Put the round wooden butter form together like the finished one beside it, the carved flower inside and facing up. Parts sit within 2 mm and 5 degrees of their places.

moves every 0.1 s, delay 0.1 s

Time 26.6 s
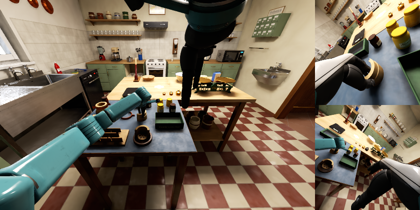C531 R517524306500600500537500593096t515488623i521606624m504606625e574496257 L473606395500600500543500410011t516467625i524441626m507441625e435568319

Lt500499499i499501499m500501499
Lt500494498i499502499m499502499
L500499500t501490497i499503498m499503498
L500495500t501489497i499505499m499504498
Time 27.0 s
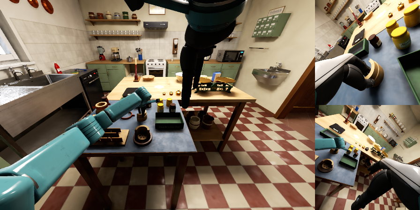C531 R517524306500600500537500593096t515488623i521606624m504606625e574496257 L473606395500600500543500410009t515466624i524442625m506441625e435568319

L500488500i499505498m500505498
L500477500500501500500i499506498
L500467498500504500500
L500462493500510500500e487484502
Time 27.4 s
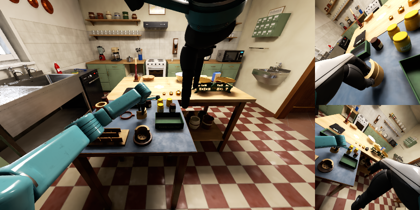C531 R517524306500600500537500593096t515488623i521606624m504606625e574496257 L473597395500600500541500409008t515465624i524442625m507442625e434565320

L500463487500515500500
L500470479500518500500
L501478471500519500500
L501488465500519500500
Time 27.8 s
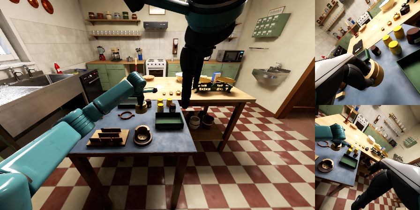C531 R517524306500600500537500593096t515488623i521606624m504606625e574496257 L473584387500600501517501401008t515465624i524442625m507442625e424562319

L501495462500519500500
L501500460499519500500
L501500460499519500500
L501500460499519500500e472501487
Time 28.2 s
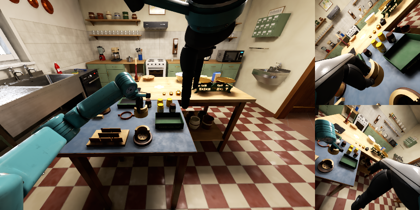C531 R517524306500600500537500593096t515488623i521606624m504606625e574496257 L474582370500600501489501401008t515465624i524442625m507442625e412565314

L501501460499519500500e474499487
L502501461499520500500e476499487
L502501461499519500500
L501502463499516500500
